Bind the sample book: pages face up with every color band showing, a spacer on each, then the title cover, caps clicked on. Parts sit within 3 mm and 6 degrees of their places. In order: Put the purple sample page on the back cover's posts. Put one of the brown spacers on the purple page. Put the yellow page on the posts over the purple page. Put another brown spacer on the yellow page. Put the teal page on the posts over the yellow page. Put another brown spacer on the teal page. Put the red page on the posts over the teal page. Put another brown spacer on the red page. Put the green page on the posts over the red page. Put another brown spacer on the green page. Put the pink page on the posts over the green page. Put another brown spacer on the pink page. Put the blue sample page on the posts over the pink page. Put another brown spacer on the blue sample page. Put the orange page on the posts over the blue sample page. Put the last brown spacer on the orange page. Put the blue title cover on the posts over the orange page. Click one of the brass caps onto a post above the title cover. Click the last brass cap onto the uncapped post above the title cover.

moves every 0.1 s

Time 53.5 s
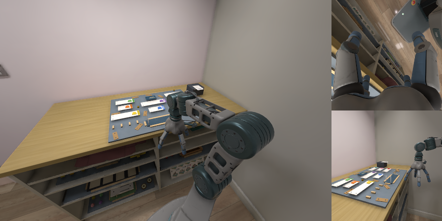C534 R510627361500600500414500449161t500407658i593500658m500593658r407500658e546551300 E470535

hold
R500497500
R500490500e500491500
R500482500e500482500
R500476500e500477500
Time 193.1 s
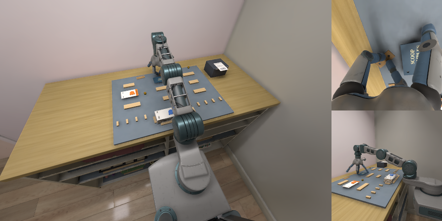C553 R483635448497599512434507425008t500483658i612500648m500509657r389500648e504584371 E483553

hold
R502500499499500500500
R503500497498500500500
R505501495498500499500
R506501494497500499500
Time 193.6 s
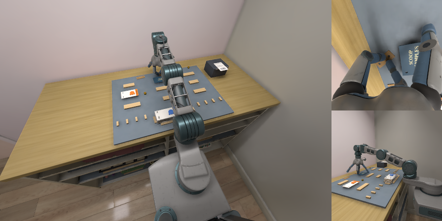C553 R484635446497599510434506425007t500483658i612500648m500509657r389500648e505584371 E483553

R505500494497500499500
R504501496497500499500
R503501497
hold
hold
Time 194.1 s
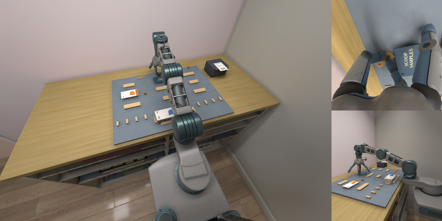C553 R486635444498600507434504425007t500483658i612500648m500509657r389500648e505584371 E483553

hold
R500499500
R500497501501500500500
R500494501
R500490500502500500500
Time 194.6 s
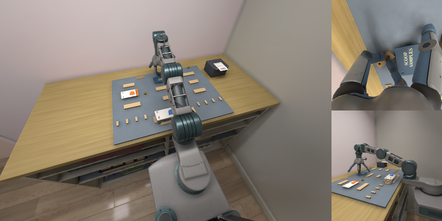C553 R486634445498600508434505425007t500483658i612500648m500509657r389500648e505583371 E483553

R500488500
R500487499501500500500
R500488498501500500500
R501489496
R501489494
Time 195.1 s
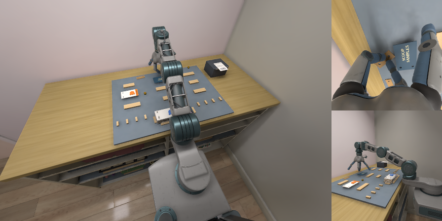C553 R487628444498600510434506425007t500483658i612500648m500509657r389500648e504580369 E483553

R499491493
R499494491e506481491
R500496488500501500500e512478489
R502497486e512480487
R501497486500501500500e510483487
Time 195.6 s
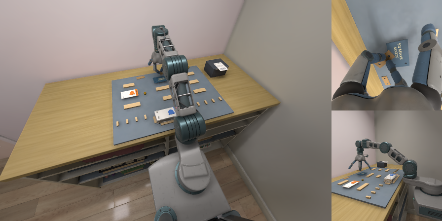C553 R486625438498599510433506426007t500483658i612500648m500509657r389500648e507570363 E483553

R499497486500501500500e507484487
R499498485499502500500e506484487
R500498483499502500500e506484486
R500498481499503500500e506484484
R500498477499503500500
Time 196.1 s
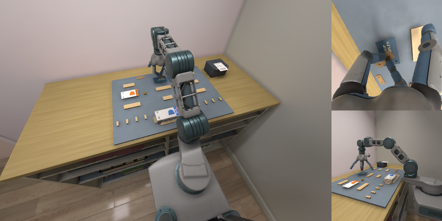C553 R486624429498600509430505429007t500483658i612500648m500509657r389500648e511562356 E483553

R500498475499504500500
R501497471499505500500
R500497467499505500500
R500496461499506500500
R500496455499507499500
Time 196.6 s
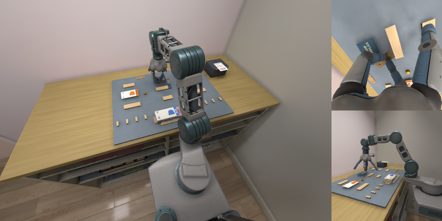C553 R486623411499600509423505436007t500483658i612500648m500509657r389500648e516552342 E483553

R500496448498508499500
R500496442497509500500
R500495439497510500500
R500495437498510500500
R500495436498510500500
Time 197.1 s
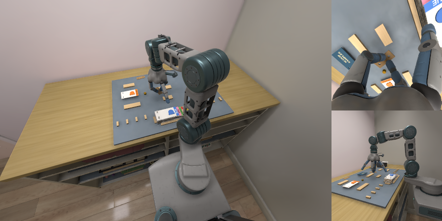C553 R486621383500600507414504448007t500483658i612500648m500509657r389500648e524544319 E483553

R500495436497510500500
R500495436497511500500
R499495437497510500500
R499496441497509500500
R500498449497508500500
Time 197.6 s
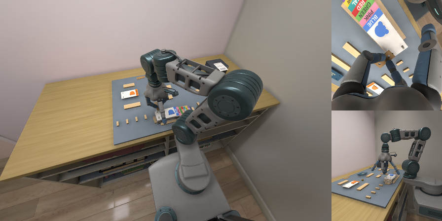C553 R486619348500600504406502466007t500483658i612500648m500509657r389500648e539547299 E483553

R500501463497506500500e520510492
R500503477e513505499
R500502490498501500500
R499500496
hold
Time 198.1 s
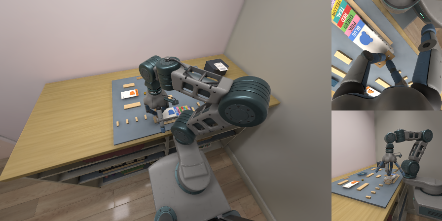C553 R487620339500600502404501471007t500483658i612500648m500509657r389500648e545550296 E483553

hold
hold
hold
hold
R500502500
R500504500
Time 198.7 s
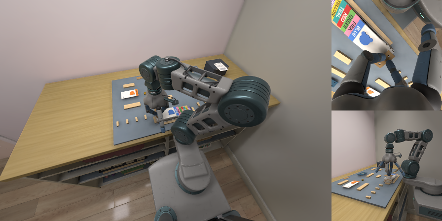C553 R486620339500600502404501471007t500483658i612500648m500509657r389500648e545550296 E483553

R500505500
R500506501500501500500
R500506500
R500505500
R500505500
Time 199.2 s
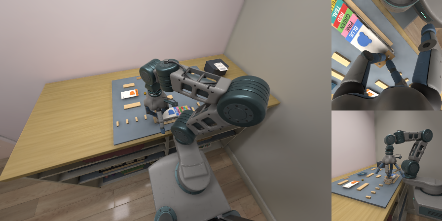C553 R486623339500600502404501471007t500483658i612500648m500509657r389500648e545550296 E483553

R500505500
R500505500
R500505500
Rt500503499i503500498m500499499r496500497
Rt500501499i508500494m500503499r491500493
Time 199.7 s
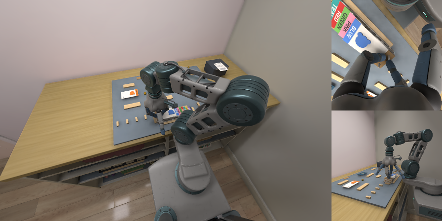C553 R486625339500600502404501471007t500484658i613500647m500510657r387500647e544549297 E483553

Ri512500491m500506500r488500490
R500500500t500499500m500507500r490500492
Rm500505501
hold
hold
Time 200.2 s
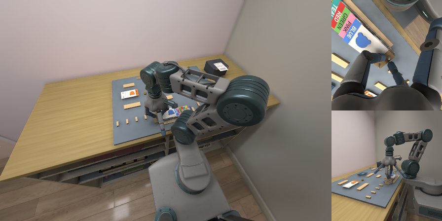C553 R486625339500600502404501471014t500483657i623500639m500516658r376500638e544549297 E483553

R500492500t500494500m500506500
R498484502500501500500t500482500m500518500
R488479511500506500500m500518500
R477479521500513500500
R464488532499524500500
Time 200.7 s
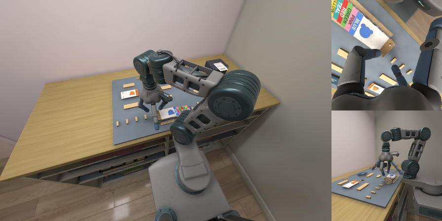C553 R480617345500600501401501485049t500466657i624500639m500534658r376500638e539547299 E483553

R456498540500533500500
R452505544500538500500t500499500
R451507544500539501500
R452507544501540501500
R451507545501540501500
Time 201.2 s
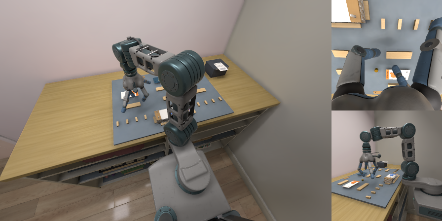C553 R455619368501600499414501552052t500465657i624500639m500535658r376500638e508544316 E483553

R450507545501539501500
R452508544501539501500
R457513540501536501500
R463518534502532501500
R476519522502524501500
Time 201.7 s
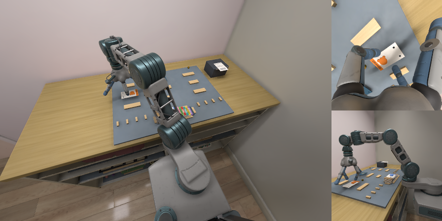C553 R434624387501600499458501591052t500465657i624500639m500535658r376500638e482555334 E483553

R488517511501515501500
R496510503501507501500
R499504501
hold
hold
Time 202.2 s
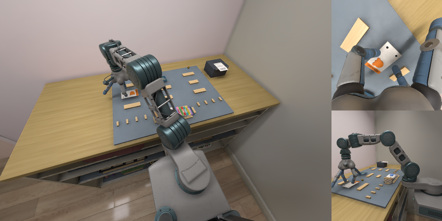C553 R431629390500600500471500596052t500465657i624500639m500535658r376500638e479557337 E483553

hold
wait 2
R500504500
R501509500
R501511500
R500510500
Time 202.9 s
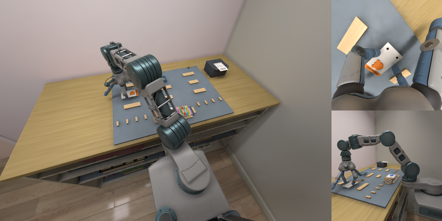C553 R431633390500600500471500596052t500465657i624500639m500535658r376500638e479557337 E483553

hold
hold
hold
Rt500505500m500494500
hold
Rt500505500
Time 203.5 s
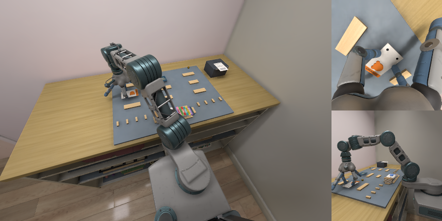C553 R431633390500600500471500596045t500468658i624500639m500532658r376500638e479557337 E483553

Rt500505500m500495500
Rt500502499m500497499
Ri499500501r502500501
Ri498500502r502500502
Rr503500503
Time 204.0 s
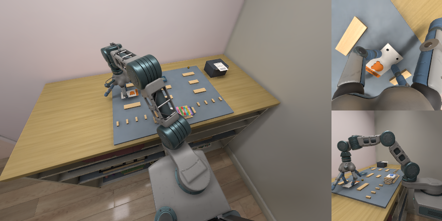C553 R431633390500600500471500596043t500469657i622500640m500531658r377500639e479557337 E483553

Rr504500503
hold
hold
R501493500
R501484500
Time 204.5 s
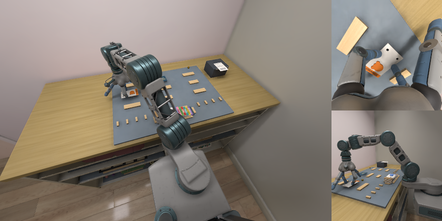C553 R431631390500600500471500596043t500469657i622500640m500531658r381500642e479557337 E483553

R505474497
R510470492
R520472485
R529479478
R537489472
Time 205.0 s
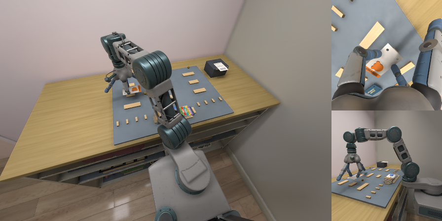C553 R441619383500600501471499596043t500469657i622500640m500531658r381500642e487551330 E483553

R542496467
R547499464
R550499462
R551500461
R550500461
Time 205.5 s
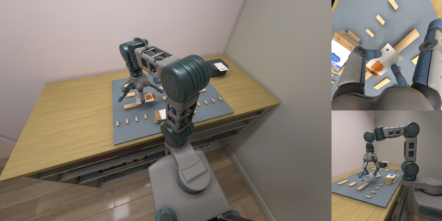C553 R466618363499600501471499596043t500469657i622500640m500531658r381500642e510543310 E483553

R550500462
R549500462
R546501465e540515463
R540502470e535516469
R529504479
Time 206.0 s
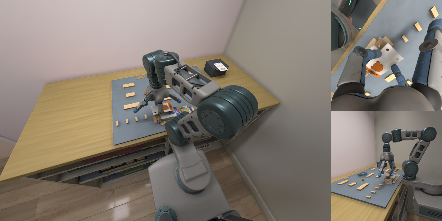C553 R488619347499600501471499596043t500469657i622500640m500531658r381500642e531550289 E483553

R517505486
R507504494
hold
R501500500
hold
hold
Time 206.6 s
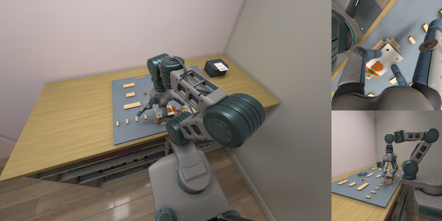C553 R492620343500600500471500596043t500469657i622500640m500531658r381500642e535552285 E483553

hold
R500502500
R500504500
R500505500
R500504500
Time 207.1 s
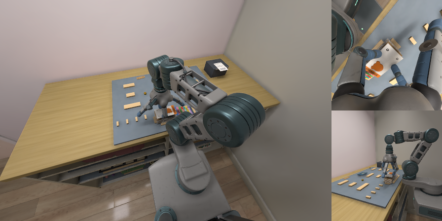C553 R492622343500600500471500596043t500469657i622500640m500531658r381500642e535552285 E483553

R500502500
hold
hold
R500500500
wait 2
R500503500
R500506500
R500507500
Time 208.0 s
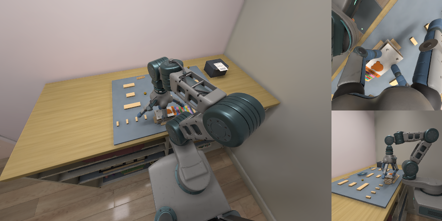C553 R492624343500600500471500596043t500469657i622500640m500531658r381500642e535552285 E483553

R500506500i499500501r500500501
R500504500t500500499i500500499m500499499r499500499
Rt500498500i502500498m500502499r497500497
Rt500496500i503500497m500504499r495500496
Rm500504500
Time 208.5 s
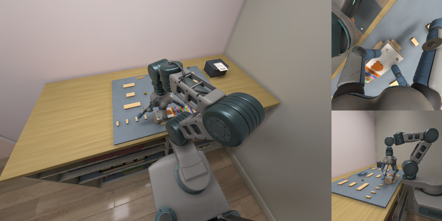C553 R492625343500600500471500596046t500467657i622500639m500532657r379500641e535552285 E483553

hold
hold
hold
R499493502t500499500m500501500
R498488506
R492490518500497500500
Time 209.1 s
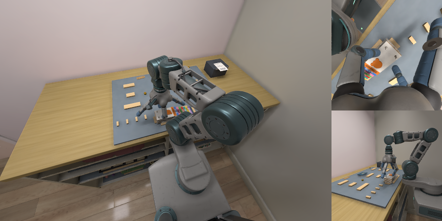C553 R492622345500600500471500596052t500464657i624500638m500535657r376500638e534551286 E483553

R485495532500492499500
R478500547500482498500
R473503556501472498500
R471505560502467498500
R471506561503465499500
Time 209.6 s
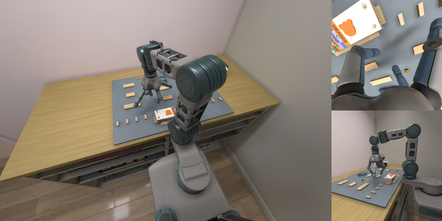C553 R479623371503600501434501575052t500464657i624500638m500535657r376500638e519543310 E483553

R471506561504465499500
R472506562504465499500
R471506561504464499500
R471506561504465500500
R472505558504467500500
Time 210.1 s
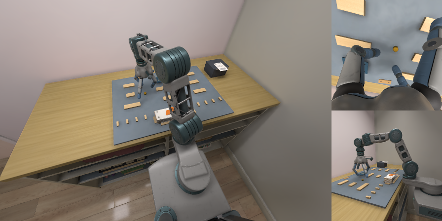C553 R464626404502600507402500521052t500464657i624500638m500535657r376500638e502550336 E483553

R475505554504469500500
R478504546504473501500
R482503539504478501500
R486502531503482501500
R487503526503485501500
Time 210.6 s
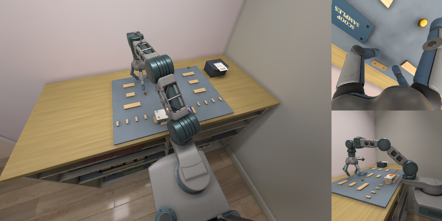C553 R455628425497599511402500479052t500464657i624500638m500535657r376500638e491565353 E483553

R488503523502487501500
R489503522502487501500
R491505519502489500500
R493506515502491500500
R495504508
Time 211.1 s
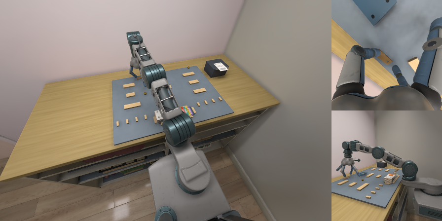C553 R450630434494599513408500460052t500464657i624500638m500535657r376500638e484580362 E483553

hold
R501500501500500500500
R500500500
hold
hold
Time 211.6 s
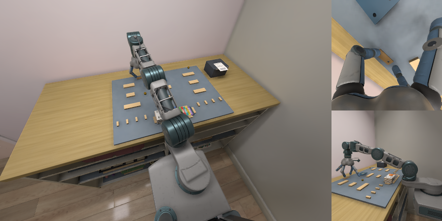C553 R450630435494599513408500460052t500464657i624500638m500535657r376500638e483582363 E483553

hold
hold
R499506501
R498511503e506507504
R498513504e506510505
R500511504e504509504
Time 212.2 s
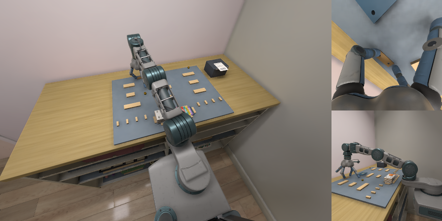C553 R449634436494599513408500460052t500464657i624500638m500535657r376500638e484584364 E483553

R498506501e502507502
Re502503501
hold
Rt500505500m500495500
Rt500510500
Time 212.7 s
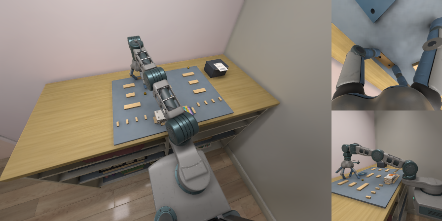C553 R449636436494599513408500460051t500465657i624500638m500535657r376500638e485586365 E483553

R500500500t500504500
Rt500505500m500495500
Rt500501499m500497499
Rt500503499i496500504m500495498r503500502
Ri495500505r505500504
